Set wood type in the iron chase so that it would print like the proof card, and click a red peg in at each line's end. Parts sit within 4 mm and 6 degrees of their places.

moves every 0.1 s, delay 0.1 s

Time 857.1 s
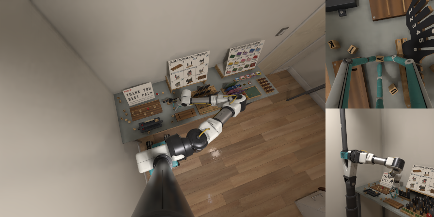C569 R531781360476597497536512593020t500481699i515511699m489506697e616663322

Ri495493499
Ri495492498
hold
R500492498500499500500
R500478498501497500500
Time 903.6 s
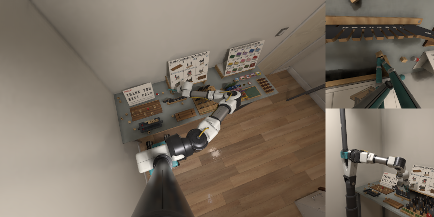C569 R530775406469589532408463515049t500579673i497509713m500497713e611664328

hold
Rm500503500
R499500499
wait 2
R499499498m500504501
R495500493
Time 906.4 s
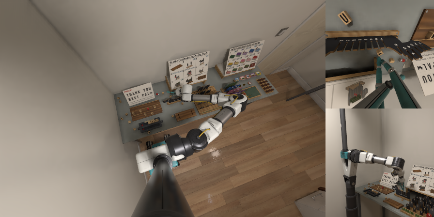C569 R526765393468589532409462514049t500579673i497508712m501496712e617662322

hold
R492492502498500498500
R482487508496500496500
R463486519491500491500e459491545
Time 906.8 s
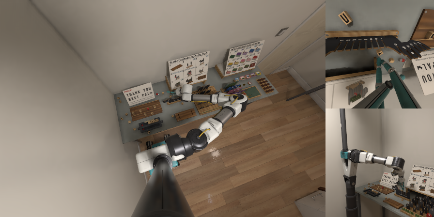C569 R525765393468589532409462514049t500579673i497509712m501496712e616662322

R449492526488500487500e436490562
R447500526488500487500e429491562
R456507520490500489500
R474507510
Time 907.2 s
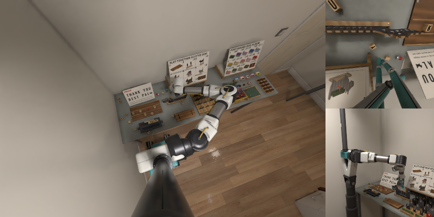C569 R513763400478595521405474518049t500579673i497509712m501496712e600660338

R488504503
hold
hold
R500499499500500500500
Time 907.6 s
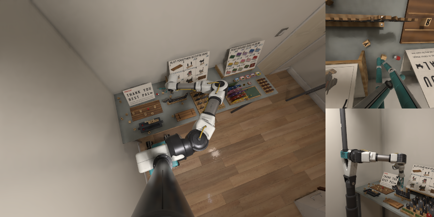C569 R508765402483597516404480519049t500579673i497509712m501496712e591659344

hold
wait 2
Rt500492507i504499501m495505501
Rt500455529i526510503m474518503
Rt500409540i550522500m444535499
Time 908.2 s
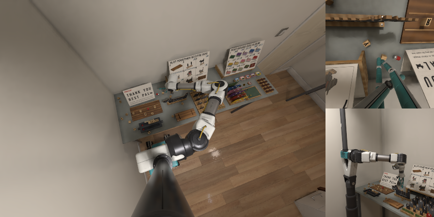C569 R507765402483597516404480519048t500578674i497509713m500497712e591659344

Rt500372527i574535489m433541491
Rt500378500i555526488m443534485
Rt500424489i540519486m465521487
Rt500462488
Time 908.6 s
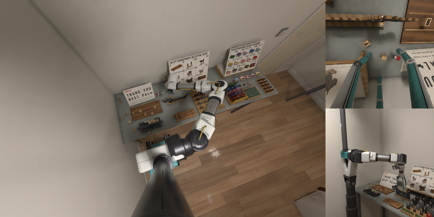C569 R507765402483597516404480519128t500444712i567540707m433539707e591659344

Rt500485494
Rt500492497
Rt500503499i495498500m504497500
R500498498t500511500i490495500m509494500
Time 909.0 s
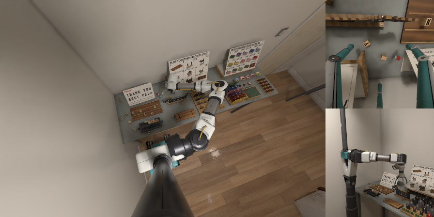C569 R507765402483597516404480519175t500404699i584548699m417548700e591659344

R501498498500499499500t500512500i489494500m510494500
R502497498t500512500i490494500m509495500
R502497498t500512500i490494500m509495500
R502497498500499499500t500512500i490494500m509495500
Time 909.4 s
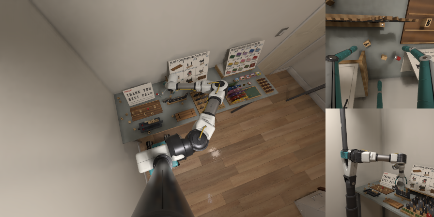C569 R508765402484597516404481518152t500418700i571541700m428541700e591659344

R502497497t500511500i490494500m509495500
R502497497500498499500t500512500i490494500m509495500
Rt500512500i490494500m509495500
R501498498t500512500i490494500m509495500
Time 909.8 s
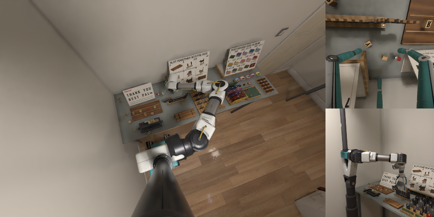C569 R509765402484597516403482517123t500433700i558534700m439535700e592659344

R501498498499499500500t500512500i490494500m509495500
R502497498t500512500i490494500m509495500
R502497498500499499500t500512500i490494500m510495500
R502497498500499499500t500512500i490494500m510494500
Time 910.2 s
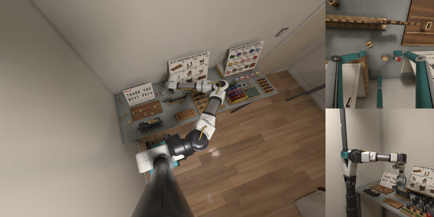C569 R509764402484598515403482516094t500449700i546526700m451528700e592658344

R501498497500498499500t500512500i490494500m510494500
R501498498t500512500i489494500m510494500
R502497497t500512500i489494500m511494500
R502497498500499499500t500505500i490494500m511494500
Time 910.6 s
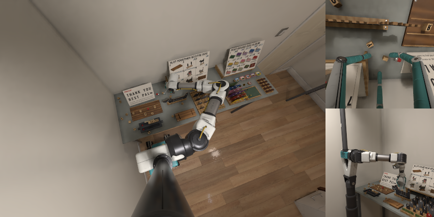C569 R510764401485598515403483514065t500465700i533519700m463521700e592658344

R502497497500498499500t500505500i495497500m511494500
R502498498i496498500m505497500
R502498498499497499500m502499499
R502498498499496498500m502499500
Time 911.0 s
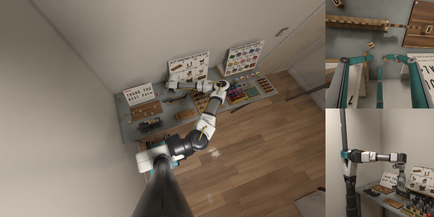C569 R511763401485598514402483513043t500473700i524514700m475514700e593658343

R502498498499495498500m502499500
R502499498499495498500
R502499498499496498500
R502499498499496498500
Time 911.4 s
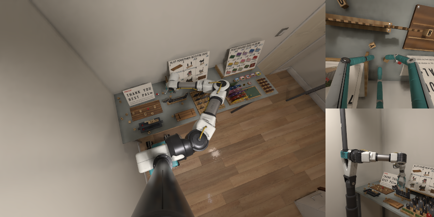C569 R512763401486598512401485508040t500474700i523513700m477513700e592657344

R502499498500496497500
R502499498500495497500
R502499497499495498500
R502499498499495498500
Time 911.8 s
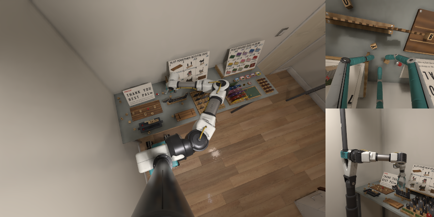C569 R513764400489599511401488504040t500474700i523513700m477513700e592657344

R502499498499495498500
R502499498499495498500
R502499497499496498500
R502499497499496498500
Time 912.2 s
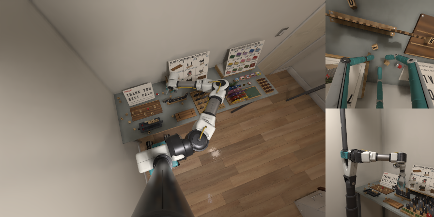C569 R514764400490599509401490498040t500474700i523513700m477513700e591657344

R502499497499496498500
R502499498499495498500
R502499498499495498500
R502499498499495498500
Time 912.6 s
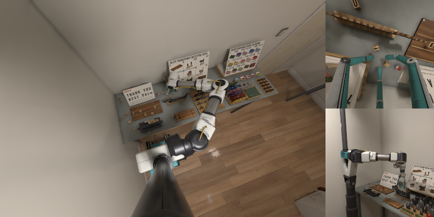C569 R515764399492599508401492494040t500474700i523513700m477513700e591657345

R502500498499496498500
R502500498499496498500
R501501498
R501502498499497499500
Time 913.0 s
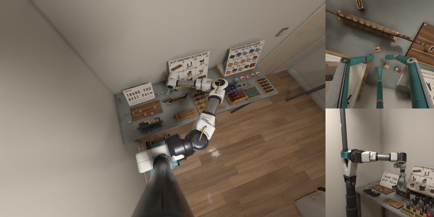C569 R516764399493600506401494489040t500474700i523513700m477513700e590656345

R501502498499497499500
R501502498499496499500
R501502498499496498500
R500502498
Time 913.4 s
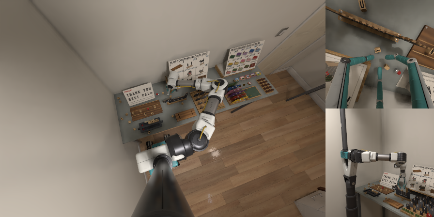C569 R517765399494600504401495485040t500474700i523513700m477513700e589657346

R500502498500497498500
R501502498500497499500e497499502
R501502498499496499500
R501501499499496499500
